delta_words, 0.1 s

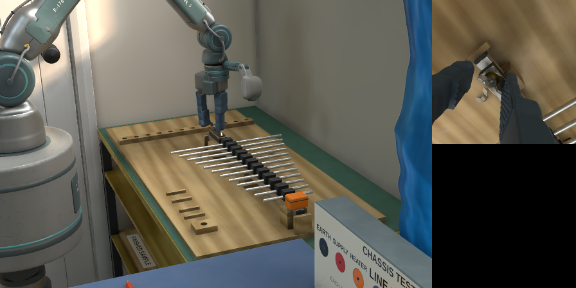R -21 613 1898, 0 100 -1, 81 0 -58, 37. Base. Camera 707, -2 33 94, 100 5 0

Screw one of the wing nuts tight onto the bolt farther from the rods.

R right 4 away 7 ccw 29 B500500500
